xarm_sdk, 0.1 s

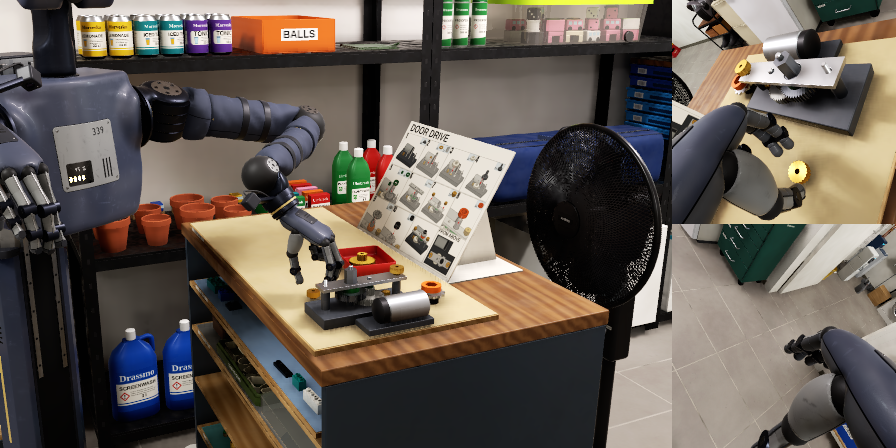R 455 -354 306, 0 0 -100, 100 0 0, 96, tips 15 -12 123, 21 106 124, 4 106 125, -13 107 122, -28 104 102. L 433 252 52, 2 0 -100, -94 -33 -2, 38, tips 15 -20 124, 24 -73 125, 6 -73 126, -10 -40 66, -21 -39 60. Base. Camera 1283 -883 590, -55 78 -29, 82 58 0
right.set_servo_cartesian([454.5, -353.6, 305.7, -180.0, 0.0, 90.0])
right.set_gripper_position(850)
right.move_thumb(14.9, -12.0, 123.1)
right.move_index(21.1, 105.6, 124.2)
right.move_middle(3.9, 106.3, 125.3)
right.move_ring(-12.5, 106.7, 121.6)
right.move_little(-28.2, 104.4, 102.2)
left.set_servo_cartesian([433.1, 251.8, 52.1, -179.0, -0.3, -70.8])
left.set_gripper_position(336)
left.move_thumb(15.1, -20.5, 124.3)
left.move_index(23.7, -73.5, 125.4)
left.move_middle(6.4, -73.4, 125.7)
left.move_ring(-10.2, -40.1, 65.8)
left.move_little(-21.3, -38.8, 59.6)
base.move(0.0, 0.0, 0.0)

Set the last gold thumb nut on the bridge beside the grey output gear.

right.set_servo_cartesian([454.2, -353.3, 305.9, -180.0, 0.0, 90.0])
left.set_servo_cartesian([432.9, 252.8, 51.8, -179.2, 0.2, -70.8])
left.set_gripper_position(339)
left.move_thumb(15.2, -20.6, 124.3)
left.move_index(23.5, -72.7, 125.3)
left.move_ring(-10.3, -40.1, 65.6)
left.move_little(-20.9, -38.8, 59.6)
base.move(0.1, -0.1, 0.0)
